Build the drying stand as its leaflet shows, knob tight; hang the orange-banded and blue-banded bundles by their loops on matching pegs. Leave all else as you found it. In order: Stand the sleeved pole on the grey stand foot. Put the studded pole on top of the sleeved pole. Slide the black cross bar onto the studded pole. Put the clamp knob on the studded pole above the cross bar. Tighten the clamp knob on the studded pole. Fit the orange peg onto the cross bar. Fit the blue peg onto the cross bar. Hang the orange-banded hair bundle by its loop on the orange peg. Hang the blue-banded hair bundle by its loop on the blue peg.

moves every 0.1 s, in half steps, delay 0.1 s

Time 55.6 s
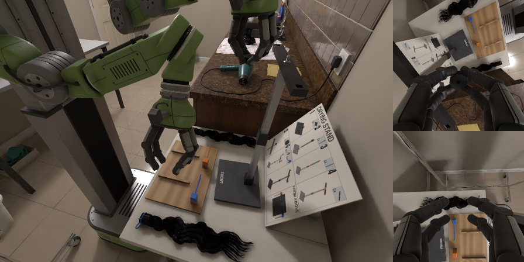C541 R485582316489591459404500527032t518476646i518524647m482524647r482476647e418546349 L534539366510599496421510561004t519510646i518490646m482488646r482513646e473512411

L516474487496464500500
L514472488496464500500
Re502502499 L516472487495464498500e509460491
L517474489495464498500
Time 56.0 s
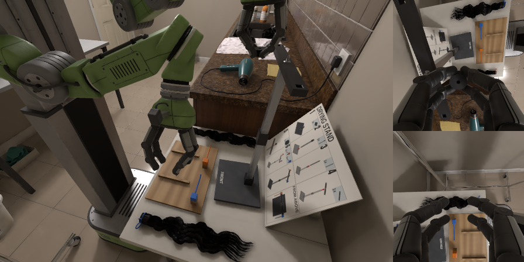C541 R485582316489591459404500527032t518476646i518524647m482524647r482476647e418546349 L538533362511599496408512536004t519510646i518490646m482488646r482513646e476508408

L517472489495464498500
L517474489497464499500
L520474485497466499500
L532486484499472507500
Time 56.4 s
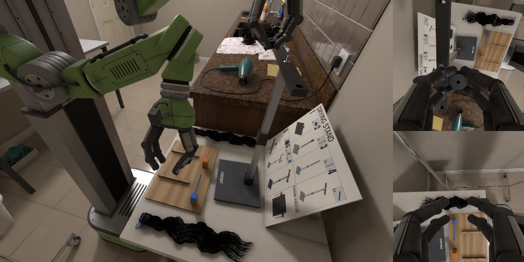C541 R485582316489591459404501527032t518476646i518524647m482524647r482476647e418546349 L542528359512599497401512509004t519510646i518490646m482488646r482513646e480501405

L542496485500478513500
L544504489503488514500
L537508492503498514500
L517504498
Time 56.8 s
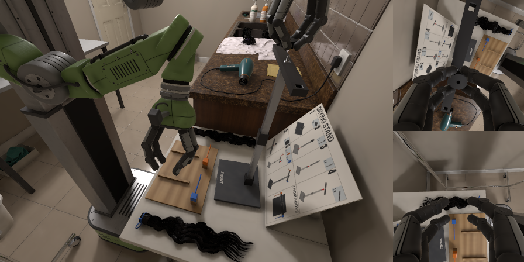C541 R485582316489591459404501527032t518476646i518524647m482524647r482476647e418546349 L551528356502600500400502496004t519510646i518490646m482488646r482513646e490493400

L502498504498500501500
hold
hold
hold
